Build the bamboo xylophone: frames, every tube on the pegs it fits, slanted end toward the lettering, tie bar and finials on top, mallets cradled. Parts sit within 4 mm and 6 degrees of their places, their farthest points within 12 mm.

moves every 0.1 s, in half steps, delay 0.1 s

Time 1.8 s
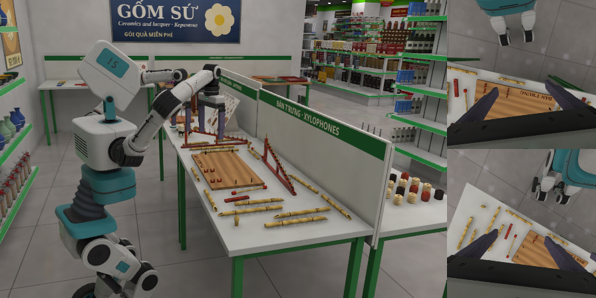C518 R489607624500600500439500579128e453562563 L448620700500600500439500579128e378566724

hold
R500496500 L500496500
R500486500e500486500 L500486500e500486500
R500472500e500470500 L500472500e500470500
R500460500e500460500 L500460500e500460500
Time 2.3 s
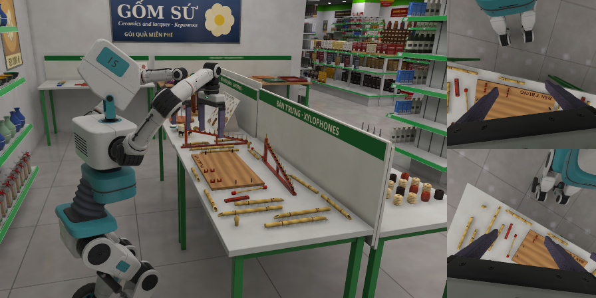C518 R489604624500600500439500579128e453558563 L448617700500600500439500579128e378563723

R500450500e499456503 L500450500e501458497
R500450500e499456503 L500450500e501458497
R500458500e500458500 L500458500e500458500
R500460500e500458500 L500458500e500458500
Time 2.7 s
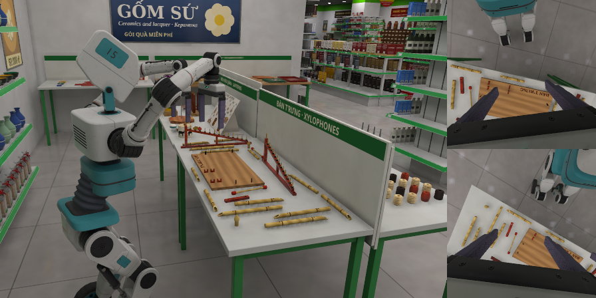C518 R489593624500600500439500579128e452549563 L448606700500600500439500579128e378553723

R500460500e500458500 L500458500e500458500
R500456500e500458500 L500458500e500458500
R500456500e500458500 L500458500e500458500
R500460500e500458500 L500460500e500458500
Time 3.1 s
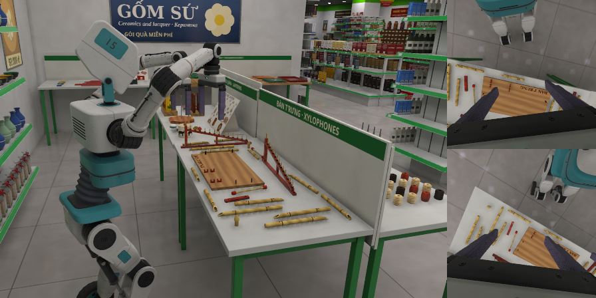C518 R489583624500600500439500579128e452540563 L448597700500600500439500579128e378544723

R500462500e500458500 L500460500e500460500
R500460500e500460500 L500460500e500460500
R500464500e501462497 L500466500e499462503
R500478500e502468496 L500478500e499466505
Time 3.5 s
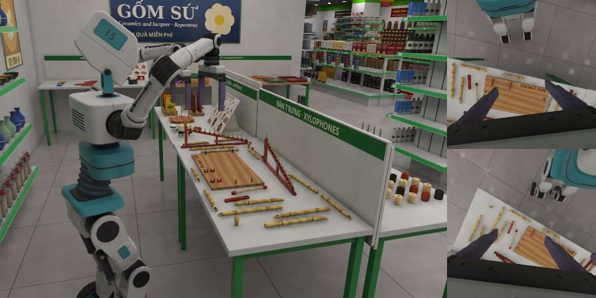C518 R489575624500600500439500579128e452531563 L448588700500600500439500579128e378535723

R500492500
hold
hold
hold
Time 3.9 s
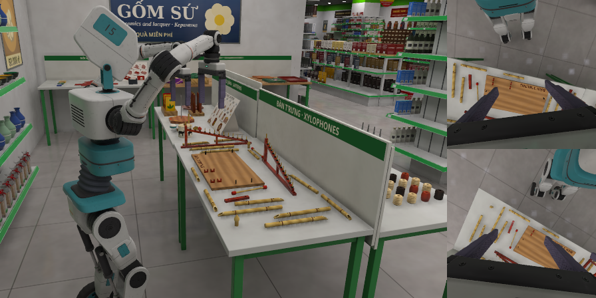C518 R489574624500600500439500579128e453529563 L448588700500600500439500579128e378533724

hold
B501500500
B508500500
B520500500
B534500500
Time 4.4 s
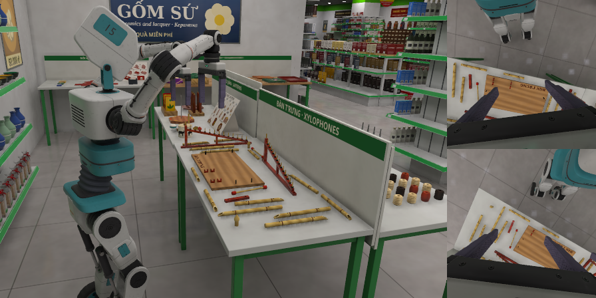C518 R490574625500600500439500579128e456529565 L449587701500600500439500579128e381533726

B546500500
B555500500
B560500500
B561500500
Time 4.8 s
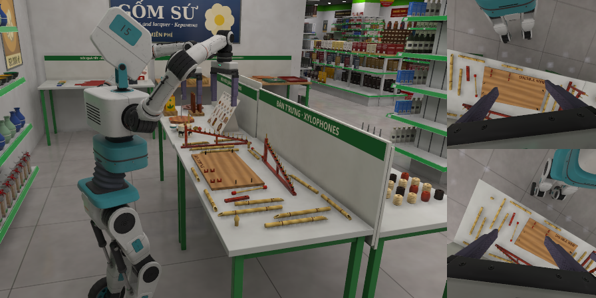C518 R508574638500600500439500579128e474529579 L466587715500600500439500579128e399533740

B560500499
B556500499
B548500500
B537500500
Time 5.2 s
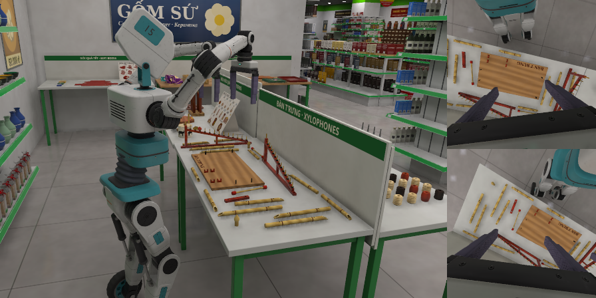C518 R528574654500600500439500579128e493529594 L487588730500600500439500579128e419533755

B525500500
B512500500
B502500496
B499500485
